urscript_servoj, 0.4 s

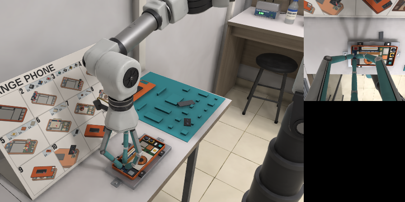R joints 81 -15 -108 65 -92 72 25, 390 269 49, 0 0 -100, -53 -85 0, 9, tips 0 -11 199, 9 5 200, -10 5 199. Torso joints 434. Base. Camera 50 680 626, 43 -70 -56, -84 -54 3
servoj([1.4110, -0.2691, -1.8936, 1.1419, -1.6080, 1.2519, 0.4282])
rq_move(242)
set_thumb([0.000, -0.011, 0.199])
set_index([0.009, 0.005, 0.200])
set_middle([-0.010, 0.005, 0.199])
set_torso([0.434])
set_base([0.000, 0.000, 0.0000])

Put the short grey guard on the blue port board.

servoj([1.4475, -0.1666, -1.8835, 1.2116, -1.5940, 1.2531, -0.0315])
rq_move(227)
set_thumb([0.000, -0.016, 0.200])
set_index([0.014, 0.008, 0.200])
set_middle([-0.014, 0.008, 0.200])
set_base([0.000, 0.000, -0.0001])
